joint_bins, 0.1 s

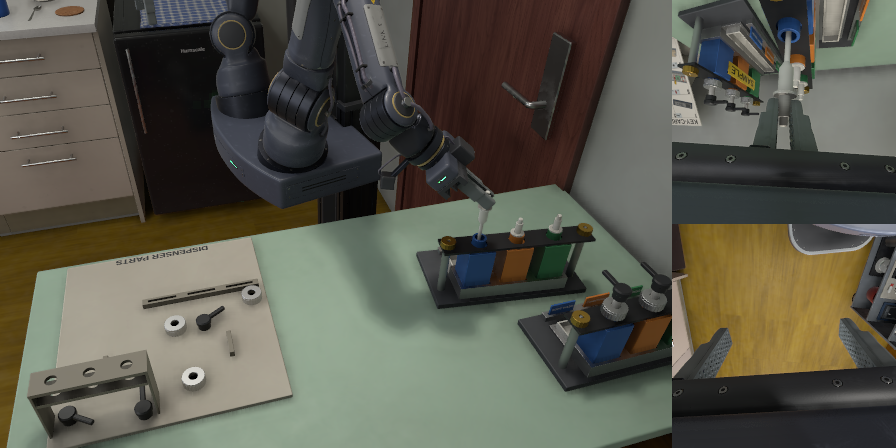R joints 20 -22 18 115 -13 86 -2, 250 -279 305, 0 0 -100, 0 100 0, 110. L joints 32 -6 -53 116 -78 48 114, -79 624 215, -64 42 -64, -56 -83 1, 11. Torso joints 533. Base. Camera 510 1196 775, -37 -69 -62, -88 47 1

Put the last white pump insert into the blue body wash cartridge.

128 128 128 128 128 128 128 255 130 135 125 130 127 120 134 18 128 128 128 128
